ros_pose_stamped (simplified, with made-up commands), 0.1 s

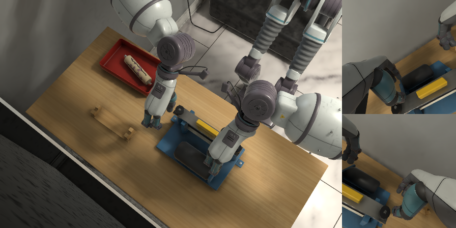R 671 -141 134, 0 0 -100, 100 -1 0, 44, tips 22 26 153, 30 90 155, 6 90 155. L 672 80 135, 0 0 -100, -100 1 0, 44, tips 21 -26 153, 30 -90 154, 6 -90 154. Base. Camera 948 181 1142, -27 -28 -92, -60 80 -7
right_pose: {position: {x: 0.6706, y: -0.1414, z: 0.1340}, orientation: {x: 0.712, y: 0.702, z: 0.002, w: 0.001}}
right_gripper: {position: 0.0441}
right_thumb: {thumb_x: 0.0216, thumb_y: 0.0257, thumb_z: 0.1533}
right_index: {index_x: 0.0302, index_y: 0.0903, index_z: 0.1547}
right_middle: {middle_x: 0.0059, middle_y: 0.0900, middle_z: 0.1546}
left_pose: {position: {x: 0.6721, y: 0.0798, z: 0.1348}, orientation: {x: 0.704, y: -0.710, z: 0.000, w: 0.003}}
left_gripper: {position: 0.0436}
left_thumb: {thumb_x: 0.0213, thumb_y: -0.0260, thumb_z: 0.1532}
left_index: {index_x: 0.0297, index_y: -0.0900, index_z: 0.1545}
left_middle: {middle_x: 0.0056, middle_y: -0.0901, middle_z: 0.1542}
base: {forward: 0.0000, left: 0.0000, turn_left: 0.000}

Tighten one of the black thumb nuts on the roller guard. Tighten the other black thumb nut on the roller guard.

right_pose: {position: {x: 0.6691, y: -0.1431, z: 0.1350}, orientation: {x: 0.712, y: 0.702, z: 0.002, w: 0.001}}
right_gripper: {position: 0.0440}
right_thumb: {thumb_x: 0.0216, thumb_y: 0.0262, thumb_z: 0.1537}
right_index: {index_x: 0.0302, index_y: 0.0900, index_z: 0.1547}
left_pose: {position: {x: 0.6715, y: 0.0785, z: 0.1358}, orientation: {x: 0.704, y: -0.710, z: 0.000, w: 0.003}}
left_thumb: {thumb_x: 0.0215, thumb_y: -0.0256, thumb_z: 0.1532}
left_index: {index_x: 0.0297, index_y: -0.0899, index_z: 0.1544}
base: {forward: 0.0000, left: 0.0001, turn_left: 0.000}
